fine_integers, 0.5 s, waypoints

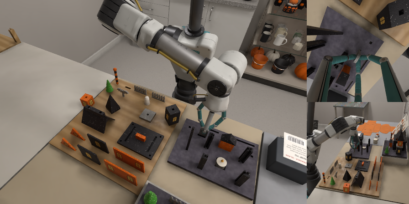R 410 199 64, 1 0 -100, -100 -3 -1, 4, tips 0 -12 199, 4 5 198, -6 5 197. Base. Camera 859 198 651, -60 -30 -74, -46 89 1
40969,19897,6393,-22494,21789,-152,419,0,-1158,19861,421,472,19785,-583,484,19738,0,0,0

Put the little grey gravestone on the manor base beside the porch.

40712,19756,5703,-22416,21714,-385,0,0,-253,19544,-297,-321,19441,116,-109,19421,-3,7,0
